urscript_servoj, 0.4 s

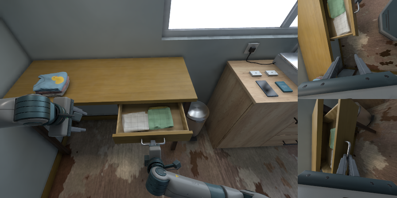R joints 10 21 -71 120 -33 -87 -19, 451 -41 765, 79 -1 -61, -61 0 -79, 10. L joints 76 64 -94 142 48 -76 -8, 486 267 948, 42 -8 -90, -90 1 -43, 58. Torso joints 767. Base. Head -3 49. Camera 131 -2 1489, 66 -3 -75, -5 -100 0
servoj([0.1773, 0.3612, -1.2429, 2.0982, -0.5845, -1.5255, -0.3381]) # right
rq_move(236) # right
servoj([1.3195, 1.1120, -1.6477, 2.4784, 0.8328, -1.3256, -0.1356]) # left
rq_move(139) # left
set_torso([0.767])
set_base([0.000, 0.000, 0.0000])
set_head([-0.0504, 0.8508])

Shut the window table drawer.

servoj([0.2383, 0.3492, -1.1942, 2.0357, -0.5136, -1.4774, -0.3532]) # right
rq_move(255) # right
